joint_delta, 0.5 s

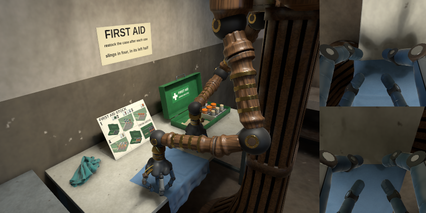R joints 30 38 -124 101 32 -83 -43, 316 41 866, 0 -7 -100, -73 68 -4, 55, tips 0 -37 179, 37 0 179, 0 38 179, -38 0 179. L joints -32 -33 40 109 17 -82 -138, 309 456 859, 0 7 -100, 68 73 5, 55, tips 0 37 179, 38 0 179, 0 -37 179, -38 0 178. Torso joints 649. Base. Camera -231 1122 1678, 56 -73 -40, -81 -59 -5

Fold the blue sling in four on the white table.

R484482504428489549478499t500500500i500500500m500500500r500500500 L499519495443487543490499t500500500i500500500m500500500r500500500 B500500500
